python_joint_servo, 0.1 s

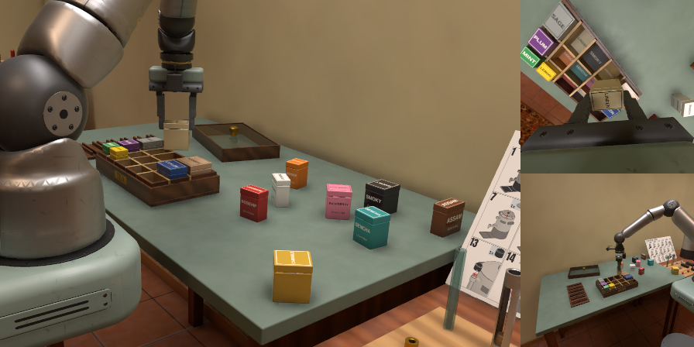R joints -19 42 39 93 -31 56 12, 425 400 142, 0 0 -100, 84 -55 0, 53. Torso joints 531. Base. Camera -112 -650 411, 56 77 -31, 81 -58 4
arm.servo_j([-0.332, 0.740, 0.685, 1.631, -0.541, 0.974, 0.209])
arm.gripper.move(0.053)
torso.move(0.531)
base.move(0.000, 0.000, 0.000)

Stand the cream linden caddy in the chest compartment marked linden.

arm.servo_j([-0.414, 0.878, 0.756, 1.422, -0.635, 1.099, -0.052])
arm.gripper.move(0.043)
